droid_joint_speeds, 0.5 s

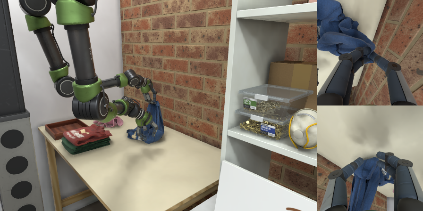R joints -39 2 79 -55 -56 -83, 517 12 82, 34 14 -93, -82 52 -23, 30, tips 0 -24 146, 12 23 146, -12 23 146. L joints -9 8 90 -29 -35 -142, 675 166 218, 47 0 -88, 86 21 46, 0, tips 0 5 146, 12 -6 147, -12 -4 147. Torso joints 798. Base. Camera -195 -948 587, 61 75 -27, 77 -63 0

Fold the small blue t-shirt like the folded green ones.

[-0.04, -0.17, 0.17, -0.19, 0.03, 0.30, 0.68, 0.000, -0.010, 0.002, 0.000, 0.010, 0.000, 0.000, 0.010, 0.000, -0.02, -0.02, 0.25, 0.11, -0.22, -0.14, 1.00, 0.000, 0.000, 0.000, 0.000, 0.000, 0.000, 0.000, 0.000, 0.000, 0.000, 0.000, 0.000, 0.000]
